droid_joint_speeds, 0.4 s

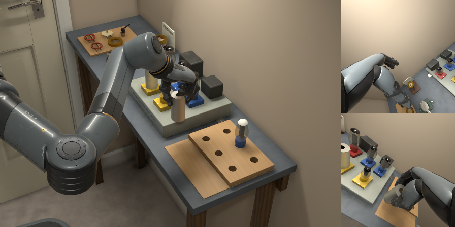R joints 43 72 -43 128 51 -73 57, 561 -184 138, -1 1 -100, 99 13 -1, 30, tips 16 23 123, 26 69 125, 6 70 124, -13 42 57. L joints 94 81 -57 89 -91 87 -149, 575 230 398, 0 0 -100, -100 0 0, 96, tips 17 13 122, 29 -106 123, 6 -107 125, -18 -107 121. Torso joints 659. Camera 171 -1111 898, 29 72 -63, 93 -37 0

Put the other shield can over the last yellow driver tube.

[0.51, -0.45, -0.12, -0.10, 0.08, -0.44, 0.12, 0.84, 0.000, 0.000, 0.000, 0.000, 0.000, 0.000, 0.000, 0.000, 0.000, 0.000, 0.000, 0.000, 0.00, 0.00, 0.00, 0.00, 0.00, 0.00, 0.00, 0.00, 0.000, 0.000, 0.000, 0.000, 0.000, 0.000, 0.000, 0.000, 0.000, 0.000, 0.000, 0.000, 0.000]
